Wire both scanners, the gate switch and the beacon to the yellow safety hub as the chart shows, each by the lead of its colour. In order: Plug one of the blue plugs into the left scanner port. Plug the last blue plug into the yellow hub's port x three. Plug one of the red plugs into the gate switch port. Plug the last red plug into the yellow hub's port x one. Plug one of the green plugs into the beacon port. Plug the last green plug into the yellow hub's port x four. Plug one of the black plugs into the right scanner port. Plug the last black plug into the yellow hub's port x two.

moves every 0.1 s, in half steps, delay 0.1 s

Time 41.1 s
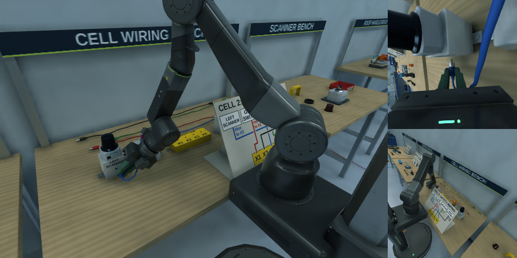C530 R435629390427568487558570541013e496497400

hold
hold
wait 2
R502500501
R499500504
R498500506
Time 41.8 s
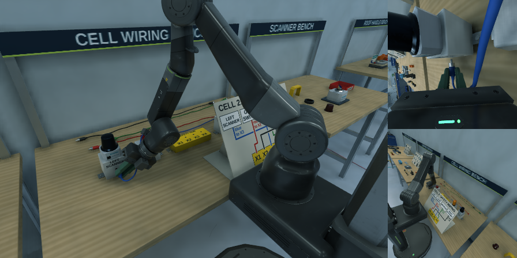C530 R434629390427567487558571541013e495497400

R497498508
R497498508
R496498509
R494498511
R492500511
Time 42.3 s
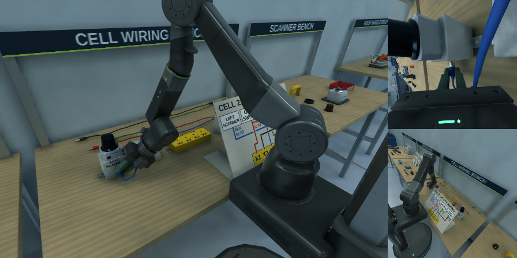C530 R433629392427567486558571541013e495497400

R490500513
R490500513
R490500513
R490500513
R489500514
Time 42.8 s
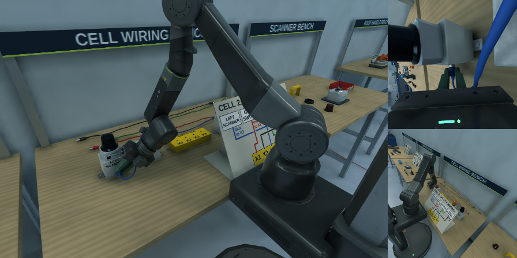C530 R432629393428567485557571541013e495498401

R502500501500500500500
hold
hold
R500500503
hold
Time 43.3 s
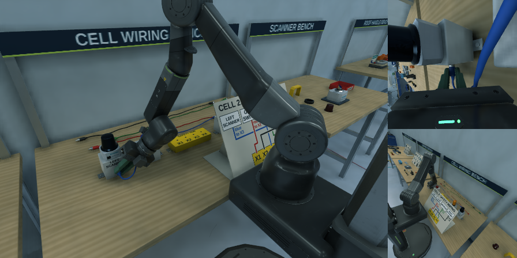C530 R432629393428567485557571541013e495497401

hold
R502500501
R503500500
hold
hold
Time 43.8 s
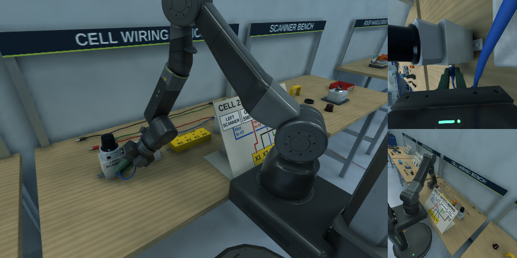C530 R432629393428567485557571541013e495497401

hold
hold
hold
R502500501500500500514
R500500503
hold
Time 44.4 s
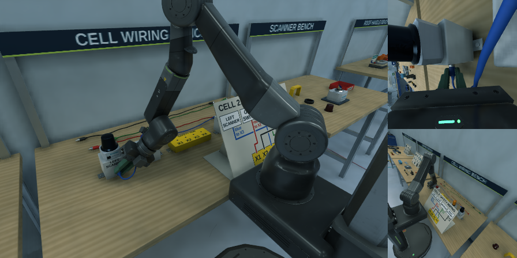C530 R432629393427567485557571541013e495497401

hold
hold
hold
hold
hold
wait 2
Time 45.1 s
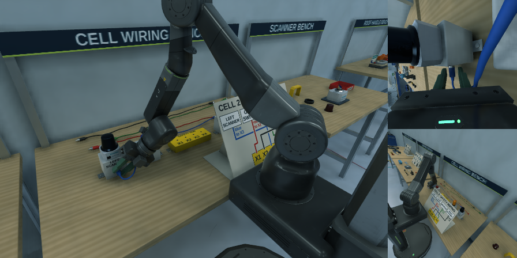C530 R432629393428567485557571541027e495498401

R502498497
hold
hold
hold
R513486502
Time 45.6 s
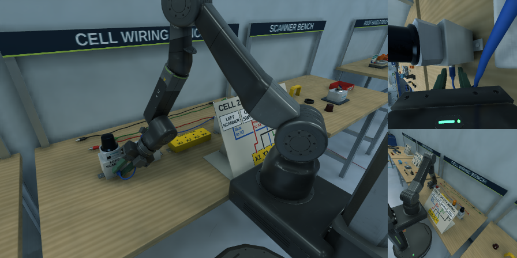C530 R432629393428567485557571541027e495498401

R526470505
R543446509
R555428516500502497505
R565414530499506494500
R566412542500510493500
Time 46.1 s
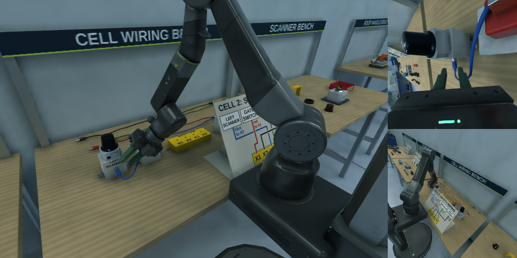C530 R444614397429569486559570540027e511483397

R561422548502514491500
R553434552501516488500
R548448553501518486500
R545456556504518485500
R545466561504520485500
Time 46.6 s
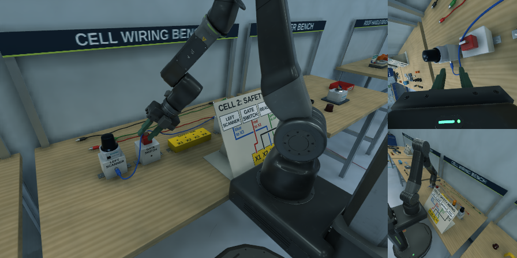C530 R458598411435576496571563531032e532469387

R544472562504522485505
R544478565505522484500
R546482569506524482500
R548488573506526482500
R548492576509528482505
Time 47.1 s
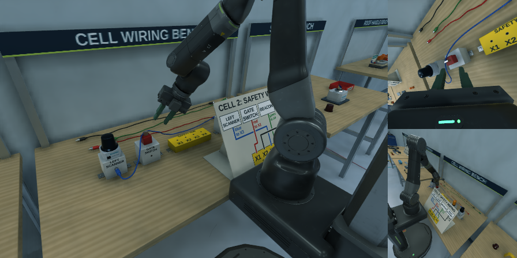C530 R471592428448585511585550517037e541466384

R550498580510528480497
R551502583510530480500
R554506588510532480500
R556508589511534478500
R561514595512536477500
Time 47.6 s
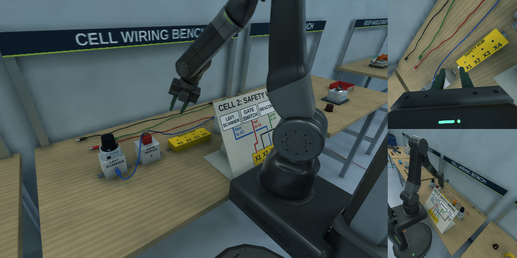C530 R485592450470591529594532495034e539467389

R567520602515540476500
R571524610516544475500
R574528612516546475500
R574534612516546475500
R575540610516546475500
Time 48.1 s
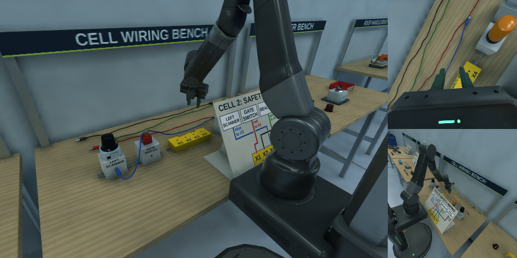C530 R504599478506589545591513461034e531475406

R575544608516544475500
R573548604515542476500
R572552601515542476500
R570556597514540478500
R563556586512536481500
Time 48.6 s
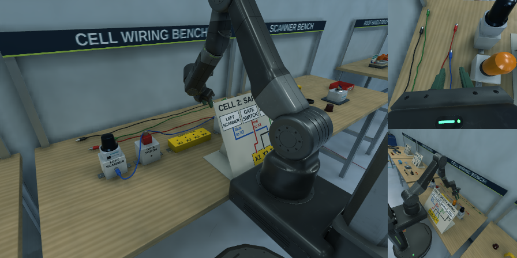C530 R523613506543578546571502429034e523494431

R552550574510530483500
R538538553507522488500
R525524533506514492500
R512512514
hold
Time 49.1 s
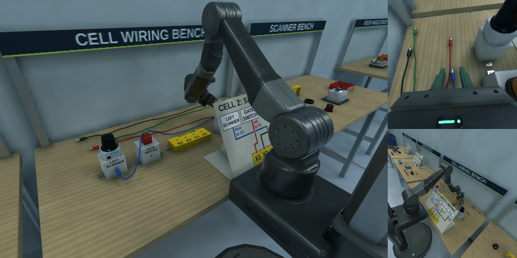C530 R532621519558571540557500418034e521509444

R501500498500500500500
hold
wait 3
R498498499
R497498498
hold
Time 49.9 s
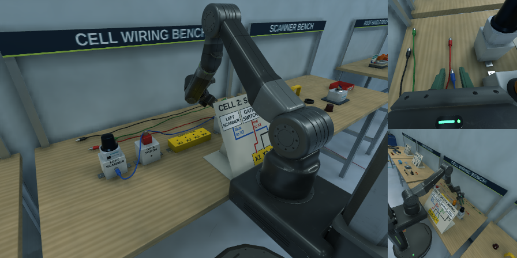C530 R532622519558571540557500418034e521509444

hold
hold
R501508498500496500496
R501518498500492500489
R504530498500488500500
R504536498500488500487
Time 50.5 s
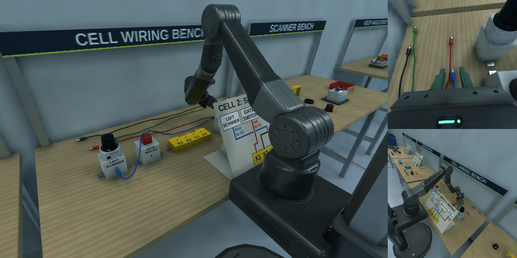C530 R532624519557571543560500420034e521510445

R504532498500492500500
R501522498500496500500
R501510498
R501504498
hold
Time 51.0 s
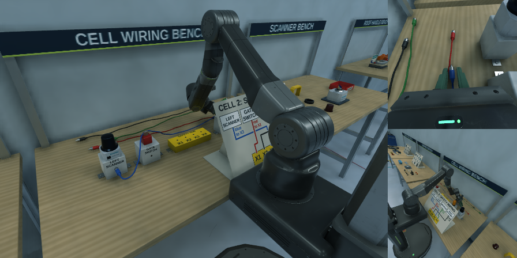C530 R532631519554571545564500423021e521514447

hold
hold
R500502497
R500506497
R501508498
R501506498
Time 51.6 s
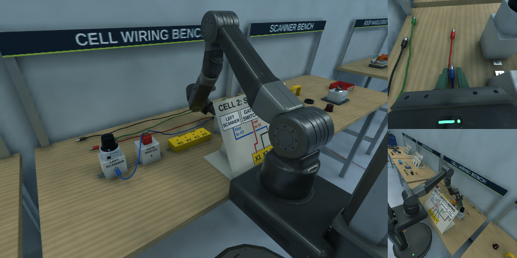C530 R532632519554571545564500423021e521515448

R501506498
R500506500
R500506500
R501504498
R501504498
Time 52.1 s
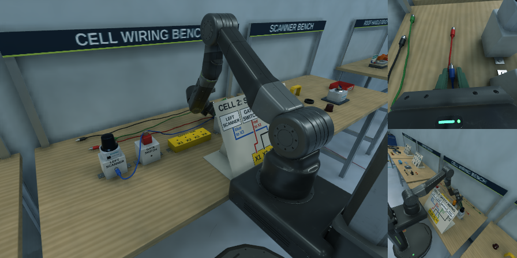C530 R532634519554571545564500423021e521516449

R501504498
hold
R501504498
hold
hold
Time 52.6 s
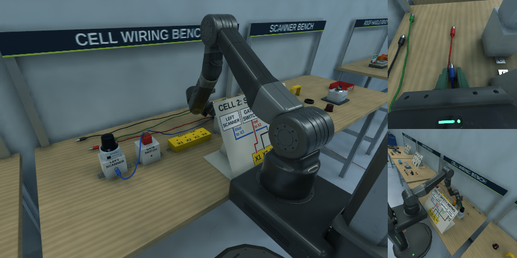C530 R532635519554570546564500423021e520517449

hold
R501502498500498500494
hold
R501500498
hold
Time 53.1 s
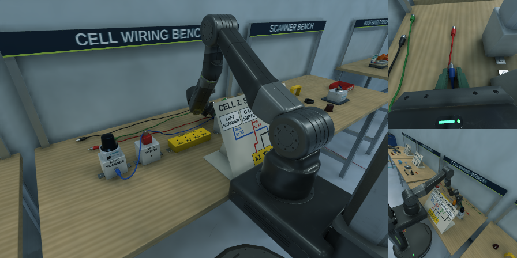C530 R532635519554570546565500424015e521516449

hold
R501500498499500502485
hold
hold
hold
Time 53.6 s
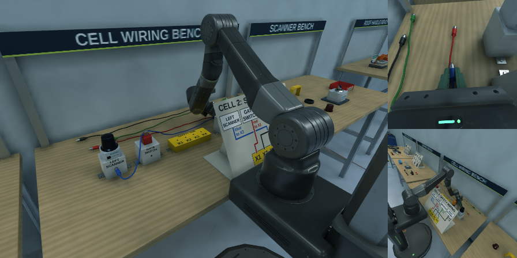C530 R532635519554571546565500424013e521516449

hold
hold
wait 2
R499486494499502502500
R496468489496504505500
R488440476494504515500
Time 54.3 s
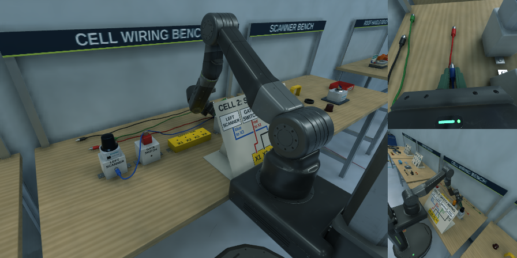C530 R532632518553572544564501423013e521513447

R482420464491508523500
R474410448485512534500
R464412434481514543500
R460422426477516551500
R460436423476518552500
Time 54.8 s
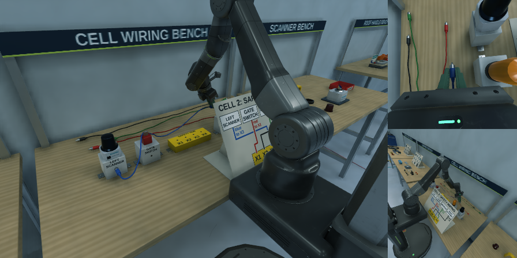C530 R523609502525593527552511415013e529489429

R457450421475518554500
R456462418474518555500
R455472417474520558500
R455482419474520558500
R455496419475518557500
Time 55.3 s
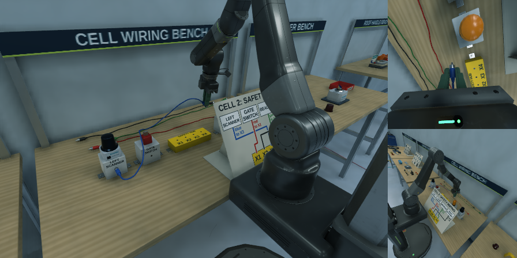C530 R512601483482598507532513406013e541477416

R457508423475516554500
R460522426476516552500
R464536431479516549500
R468550439482514544500
R473556450484510538500
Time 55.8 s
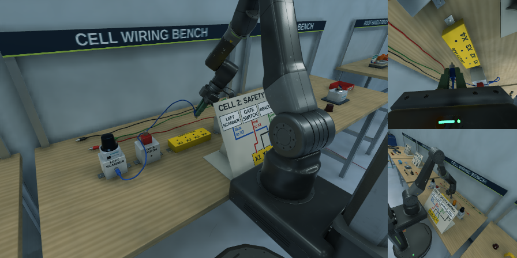C530 R501610463438579496512504401013e545479422

R482548464487508528500
R489534477492506517500
R497518488
R499506494499500504500
hold
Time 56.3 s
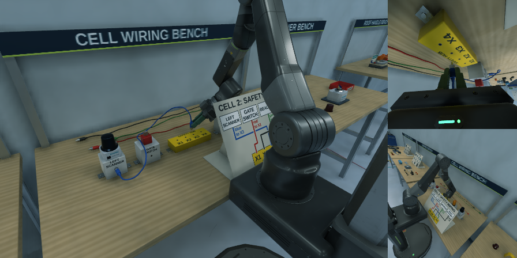C530 R498617459430571494508500400013e545486432

hold
hold
hold
hold
hold
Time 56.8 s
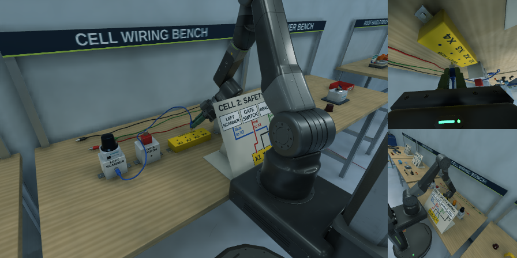C530 R498617459429571494509500400013e545486433

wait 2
R502500497
R505504496
R507506498
R508506499
R508506499
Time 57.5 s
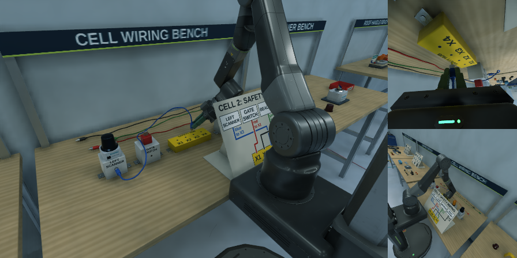C530 R500618459429571494509500400013e546487434

R507506498
R507506498
R507506498
R505506496
R502508497
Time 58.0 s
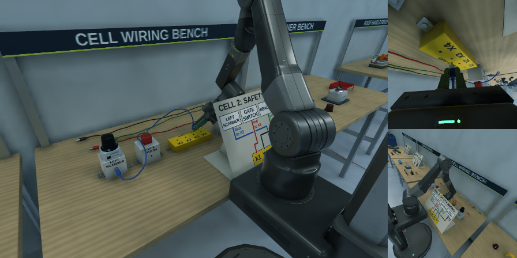C530 R501620459429571494508500400013e546488436

R501508498
R501508498
R500508497
R500510497
R500510497
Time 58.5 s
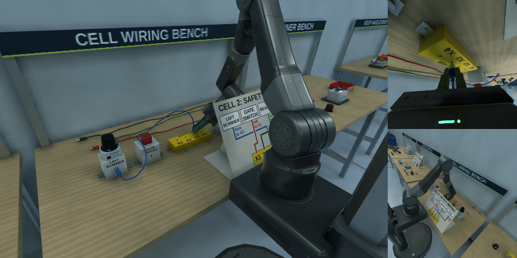C530 R501622459429571494509500400013e546490438

R500510497
R500512497
R500514497
R500516497500500497500
R500516497
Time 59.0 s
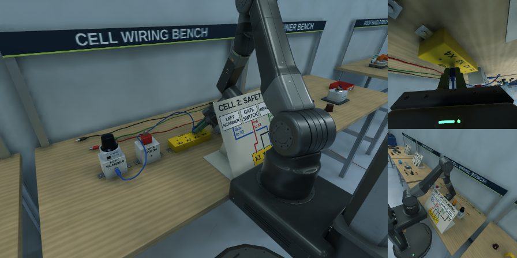C530 R501625459429570494508500400013e546492440

R500498497500500500500
hold
hold
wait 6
R500496497
hold
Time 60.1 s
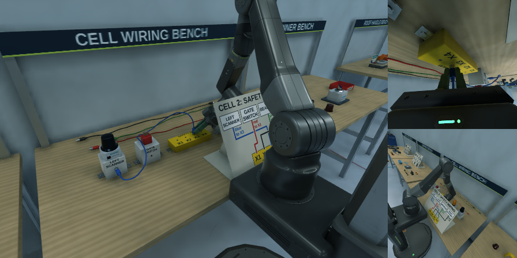C530 R501624459429570494508500400013e546491439

hold
hold
R500498497502500501514
hold
R500500497499500502500
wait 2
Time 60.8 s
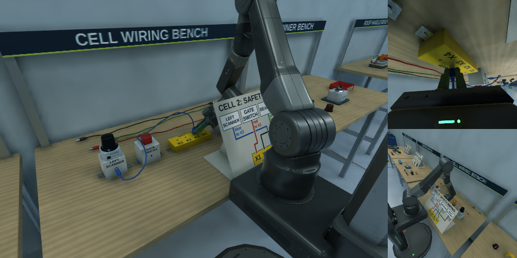C530 R501625459429570494508500400027e546492440

hold
R500498500
hold
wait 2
R510488497504494501500
R521474498510486500500
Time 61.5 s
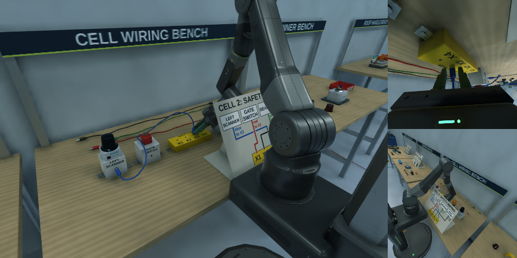C530 R501624459429570494509501400027e546491439

R533456499514476501500
R540438500522466501500
R536416499528458503500
R524404495530450503505
R500404490532446504500
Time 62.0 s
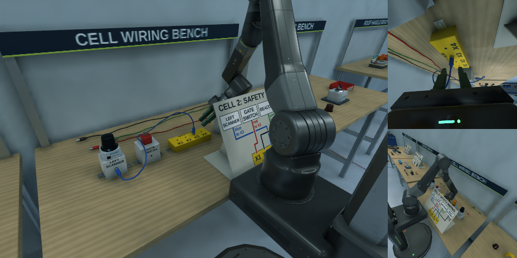C530 R510608459430570487537519409027e554479426

R477412488532446504507
R458426486534446505500
R445440484532446507500
R433456483532446507500
R423468483532446507500
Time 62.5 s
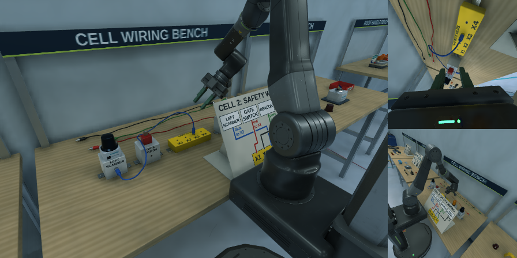C530 R499587456438574474575546454034e550472411

R418478484531448508500
R414486481531448508500
R410496480531446508500
R407502481530446510500
R407508481530446510500
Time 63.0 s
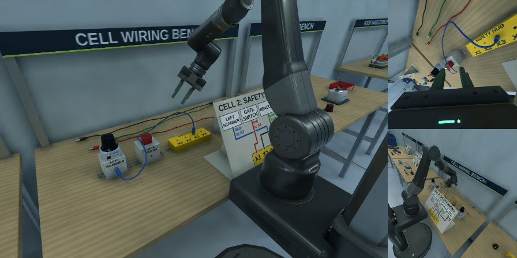C530 R477584452447579468582557505034e538474409

R407512481531446508500
R406516482530446510500
R408520484530446510500
R408524484530446510500
R408526484530446510500
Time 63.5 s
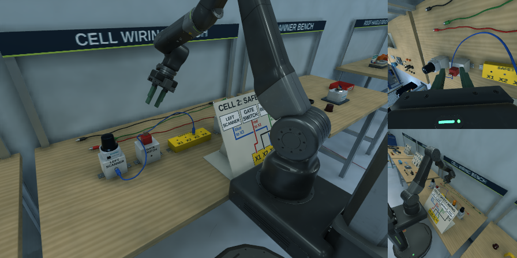C530 R451589448458584467560554559034e520482410

R408532484530446510500
R409536485530446510500
R409540485527446510500
R411544486527446510500
R411550486530446510500
